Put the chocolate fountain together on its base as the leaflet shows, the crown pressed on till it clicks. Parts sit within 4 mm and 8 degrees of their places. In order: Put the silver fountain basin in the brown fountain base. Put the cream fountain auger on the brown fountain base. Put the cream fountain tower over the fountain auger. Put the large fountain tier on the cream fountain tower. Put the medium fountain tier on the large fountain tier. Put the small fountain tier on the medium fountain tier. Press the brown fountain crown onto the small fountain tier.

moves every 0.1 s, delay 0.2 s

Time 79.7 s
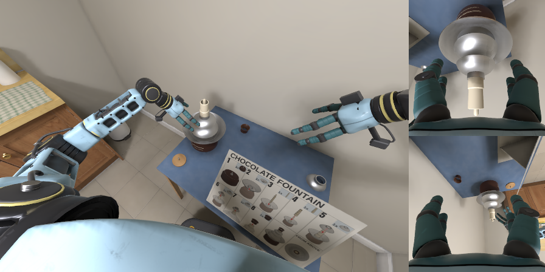C553 R582581318465584541423499437112t518434631i519566631m481566631r481434631e626558229 L480614362551582526456499590112t518566631i519434631m481433631r481566631e401583295

R551556485500510499500 L435490475497489503500
R551556485500510499500 L447492479498491503500
R552556485500510499500 L463494486498494502500
R552556485500511499500 L479496492
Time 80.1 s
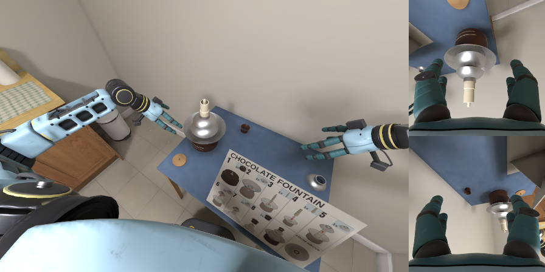C553 R598599314470584545416499445112t518434631i519566631m481566631r481434631e627554215 L460610355546584530446500584112t518566631i519434631m481434631r481566631e385569283

R553556485500511499500
R553556485500511499500
R552556485500511499500
R551555485500510499500
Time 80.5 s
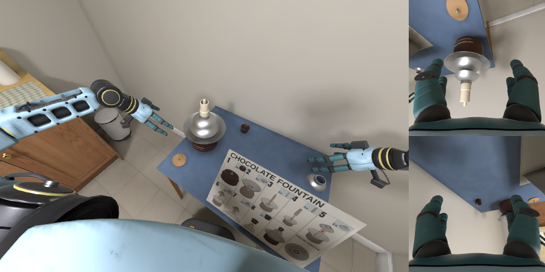C553 R614616310475584548411500455112t518434631i519566631m481566631r481434631e626551210 L453609353544585530443500582112t518566631i519434631m481434631r481566631e380554278

R551556485500511499500
R550556485500510499500
R550558486500510499500
R542556488500509499500
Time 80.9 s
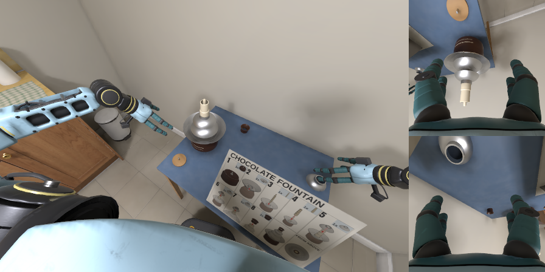C553 R630634306481584550407499465112t518434631i519566631m481566631r481434631e626554210 L453609353544585530443500582112t518566631i519434631m481434631r481566631e380553277

R530552491500507499500
R517540494
R507525497 L499499498500499500500
hold
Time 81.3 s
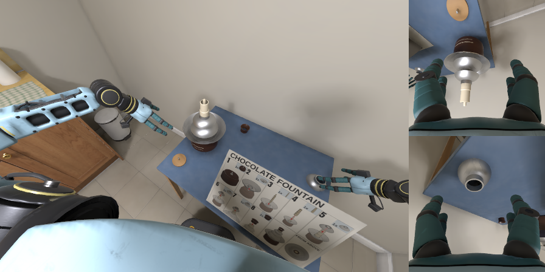C553 R643651302485584552404500473112t518434631i519566631m481566631r481434631e626561214 L453609353544585530443500582112t518566631i519434631m481434631r481566631e380553277

hold
L499500499
hold
hold
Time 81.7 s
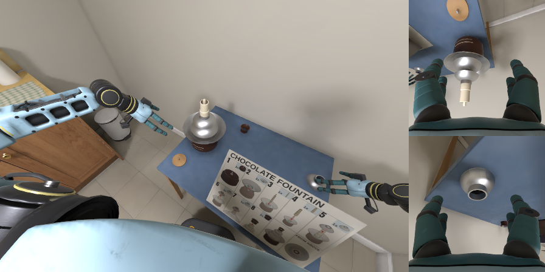C553 R644656302486584552403500474112t518434631i519566631m481566631r481434631e625565216 L453609352543585531442500582112t518566631i519434631m481434631r481566631e380553277

R499509500
R499518500
R499526500e497516512
R499529500
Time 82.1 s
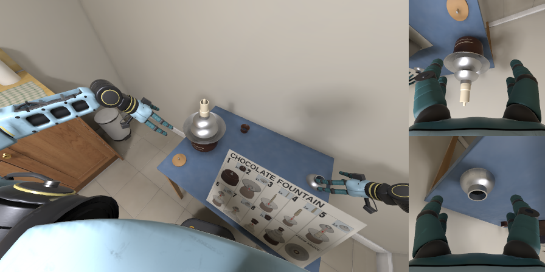C553 R644657302486584552403500474112t518434631i519566631m481566631r481434631e625566217 L453609353543585530442500582112t518566631i519434631m481434631r481566631e380553277

R500528500500501500500
R500526499
R499518499
R499510499
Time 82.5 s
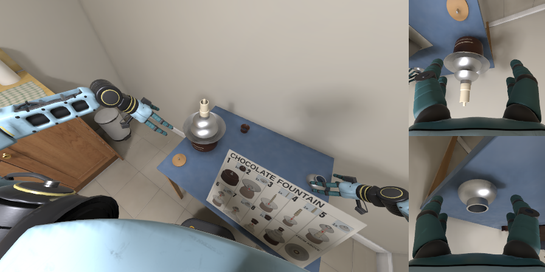C553 R644666302486584552403500474112t518434631i519566631m481566631r481434631e624571220 L453609353543585530442500582112t518566631i519434631m481434631r481566631e380553277

hold
hold
hold
hold
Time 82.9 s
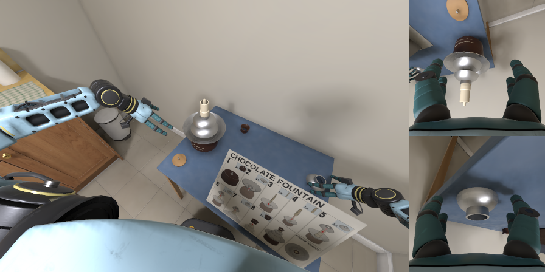C553 R644669302486584552403500475112t518434631i519566631m481566631r481434631e623574222 L453609353543585530442500582112t518566631i519434631m481434631r481566631e380553277

Rm500495500r500503500
Rm500484504r500513504
Rm500479505r500521505
Rm500479504r500521504
Rm500479502r500521503
Rm500479500r500521501
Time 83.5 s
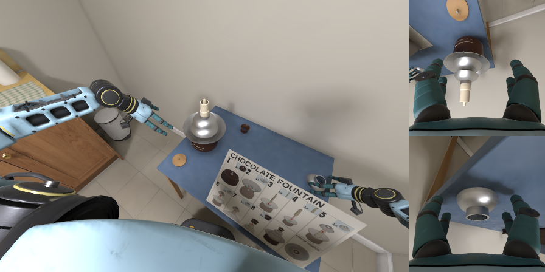C553 R644669302486584552403500475112t518434631i519566631m481554634r481444634e623574222 L453609353543585530442500582112t518566631i519434631m481434631r481566631e380553277

Rm500479499r500521499
Rm500480497r500521498
Rm500480496r500520496
Rm500480496r500520496
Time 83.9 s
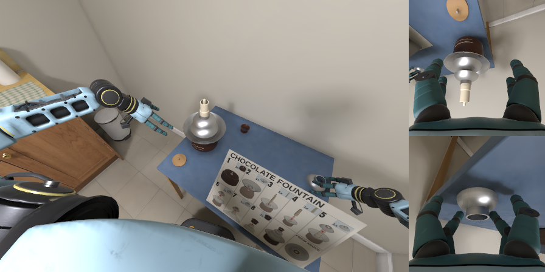C553 R644669302486584552403500475112t518434631i519566631m481530635r481468636e623574222 L453609353543585530442500582112t518566631i519434631m481434631r481566631e380553277

hold
hold
R500493499r500520496
R500486499
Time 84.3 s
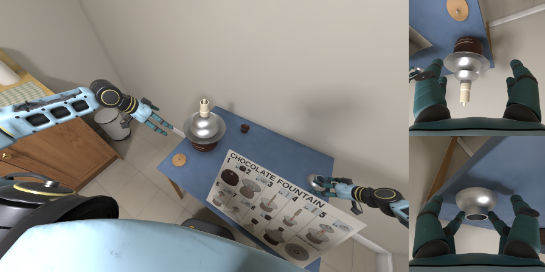C553 R644669302486584552403500475112t518434631i519566631m481528635r481471636e623574222 L453609353543585530442500582112t518566631i519434631m481434631r481566631e380553277

R500477499
R499473499
R499473498
R499477498
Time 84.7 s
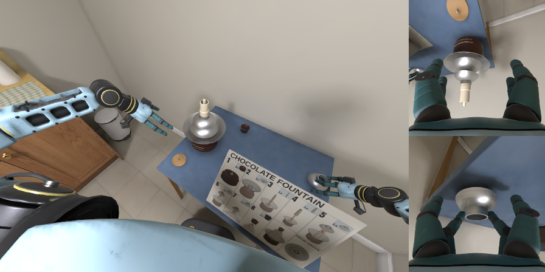C553 R644665302487585552403500475112t518434631i519566631m481528635r481471636e624572220 L453609352543585530442500582112t518566631i519434631m481434631r481566631e380553277

R500484499
hold
hold
hold
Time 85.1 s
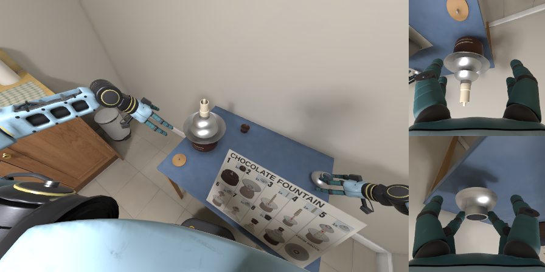C553 R644659302487585552403500475112t518434631i519566631m481528635r481471636e625567218 L453609353543585530442500582112t518566631i519434631m481434631r481566631e380553277

hold
R492489502500499500500
R482478507
R467469514501498500500
R453465520
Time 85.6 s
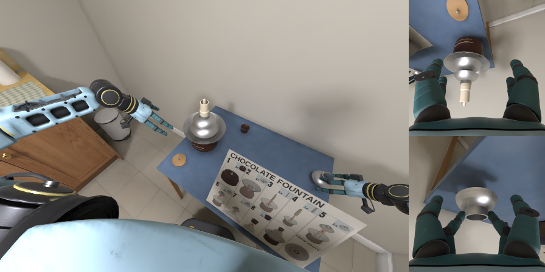C553 R644658302486585552403500474112t518434631i519566631m481528635r481471636e625566217 L453609353543585530442500582112t518566631i519434631m481434631r481566631e380553277

R443464524501498501500
R439463526500497501500
R438463526
R438463527500497500500
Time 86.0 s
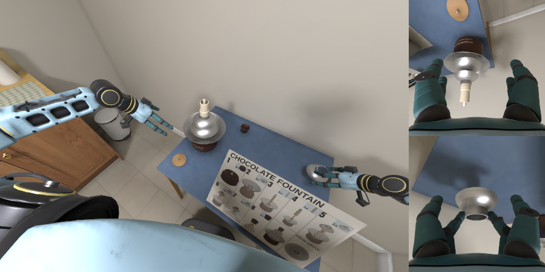C553 R632648308486584552404500473112t518434631i519566631m481528635r481471636e626562215 L453609353543585530442500582112t518566631i519434631m481434631r481566631e380553277

R438464527
R438464527501498500500
R438464527501498501500e499509524
R438463527500498501500
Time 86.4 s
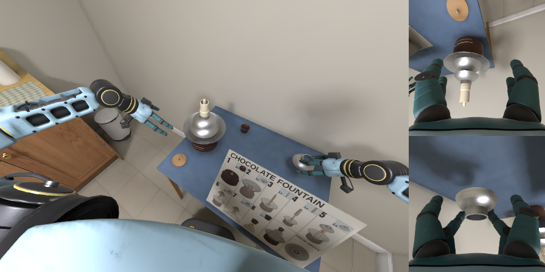C553 R613637316484585551405500470112t518434631i519566631m481528635r481471636e626561217 L453609353543585530442500582112t518566631i519434631m481434631r481566631e380553277

R438463527500497501500
R438463526
R438463526501497500500
R438463526
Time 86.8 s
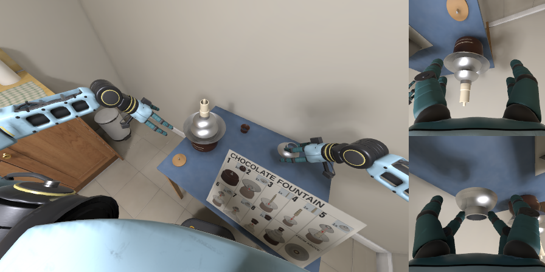C553 R594626325483585550405500468112t518434631i519566631m481528635r481471636e626565225 L453609352543585531442500581112t518566631i519434631m481434631r481566631e380553277

R438463526501497501500
R438463526
R439464526500498501500e476504557
R438464526500498500500e472498559
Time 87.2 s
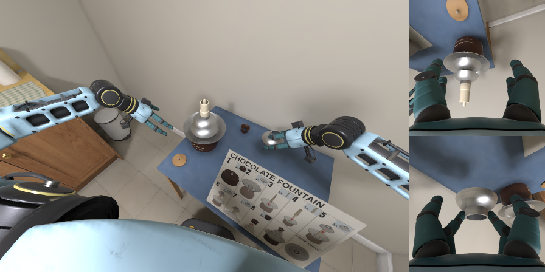C553 R574615334482584550406500466112t518434631i519566631m481528636r481471636e622569239 L453609352543585530442500581112t518566631i519434631m481434631r481566631e380553277

R438464526501497500500e468495558
R438463526
R438463526501497500500
R439463525
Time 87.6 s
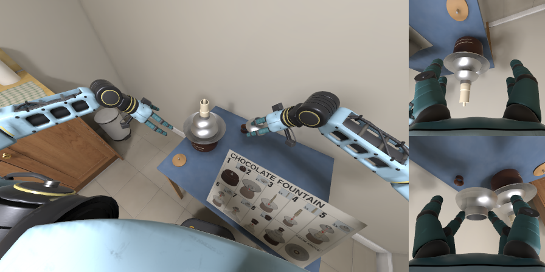C553 R555604342480585550407500463112t518434631i519566631m481528636r481471636e615570257 L453609352543585530442500581112t518566631i519434631m481434631r481566631e380553277

R439463525500498501500
R439464525501498501500
R438466526501498501500
R437470526501497500500
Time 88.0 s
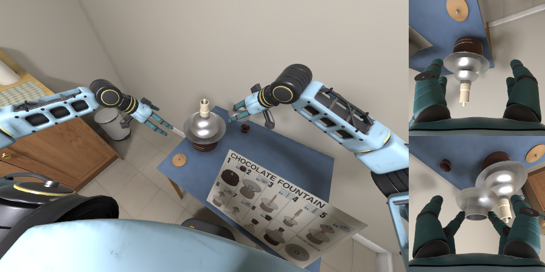C553 R536592351479585549408500461112t518434631i519566631m481528636r481471636e602566273 L453609352543585530442500581112t518566631i519434631m481434631r481566631e380553277

R436481526
R438493525501498500500
R450511520
R465524514
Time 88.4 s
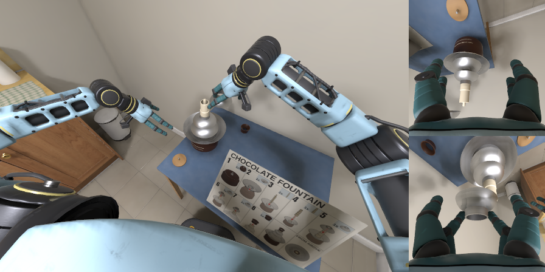C553 R516583359478585548409499459112t518434631i519566631m481528636r481471636e584560285 L453609352543585530442500581112t518566631i519434631m481434631r481566631e380553277

R482532507501499501500
R494532503
R500523500
R501513499
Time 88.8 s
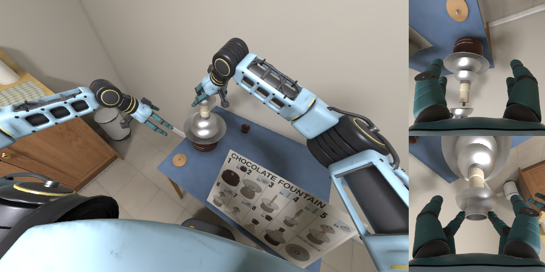C553 R503588365477585548409500458112t518434631i519566631m481528636r481471636e571560289 L453609352544585530442500581112t518566631i519434631m481434631r481566631e381553277

R501505499501500500500
hold
hold
hold
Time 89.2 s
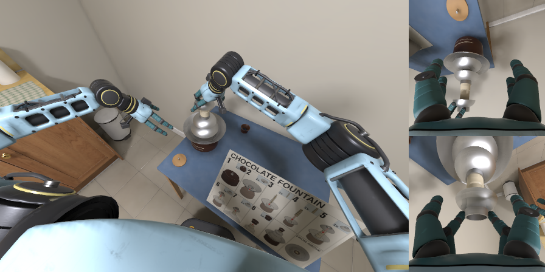C553 R502594366477584548410499457112t518434631i519566631m481528636r481471636e571563288 L453609352544585530442500582112t518566631i519434631m481434631r481566631e380553277

hold
R501499498
R501500498
R501501498
R502503499
R502503499499500500500
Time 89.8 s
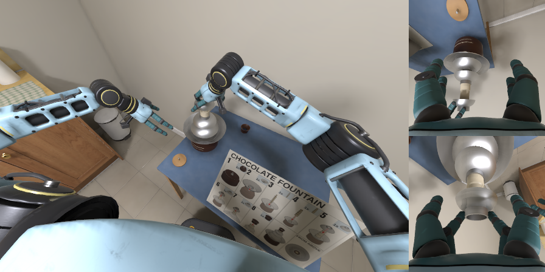C553 R502594366477584548410500457112t518434631i519566631m481528636r481471636e571563288 L453609352544585530442500582112t518566631i519434631m481434631r481566631e380553277

R503505499
R502506499
R502508499500500499500
R501510499
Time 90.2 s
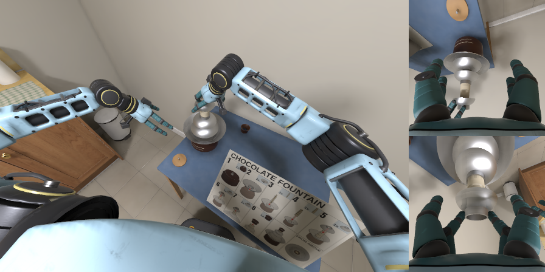C553 R503596366477585548410499457112t518434631i519566631m481528636r481471636e571564288 L453609352544585530442500582112t518566631i519434631m481434631r481566631e380553277

R501513498
R501517498
R501520498
R501521498
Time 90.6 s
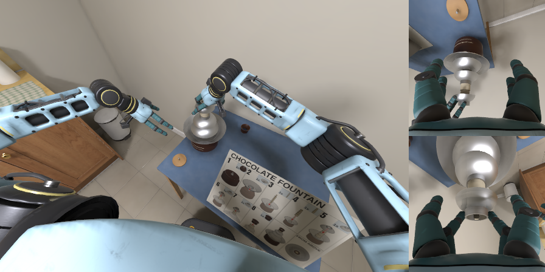C553 R503599366477585548410500457112t518434631i519566631m481528636r481471636e571565288 L453609352544585530442500582112t518566631i519434631m481434631r481566631e380553277

R501520498e500507498
R501517498e500504499
R501513498
hold
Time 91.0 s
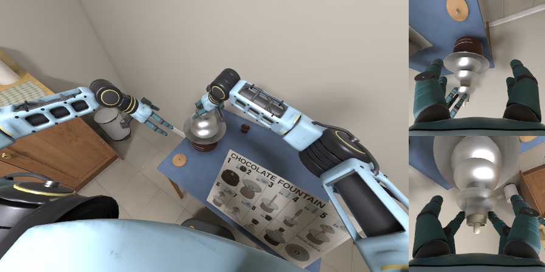C553 R503606366478585548410500457112t518434631i519566631m481528636r481471636e571568287 L453609352544585530442500582112t518566631i519434631m481434631r481566631e380553277

hold
hold
Rm500485497r500515497
R501500499m500495499r500505499
Rm500501500r500499500
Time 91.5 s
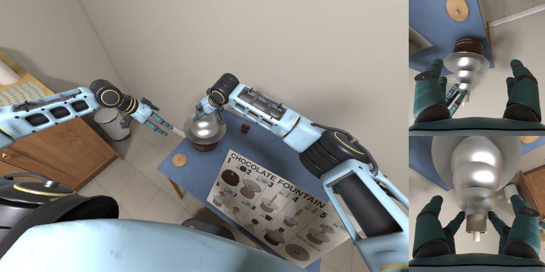C553 R503608366477585548410500457112t518434631i519566631m481528636r481470636e571569287 L453609352544585530442500582112t518566631i519434631m481434631r481566631e380553277

Rm500503499r500497499
Rm500505499r500495499
Rm500522495r500480495
Rm500529495r500473495
Rm500533495r500469495
Rm500522498r500478498
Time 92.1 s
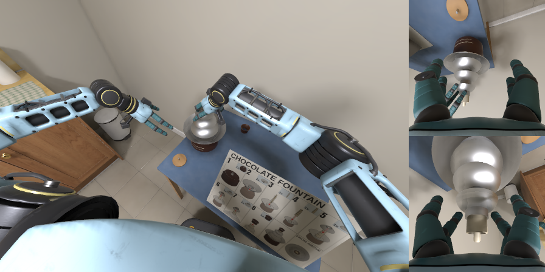C553 R503609366478585548410500457112t518434631i519566631m481541634r481459634e571569287 L453609352544585530442500582112t518566631i519434631m481434631r481566631e380553277

Rm500511499r500488499
R501499498m500503500r500496500
R502499498
Rr500501500
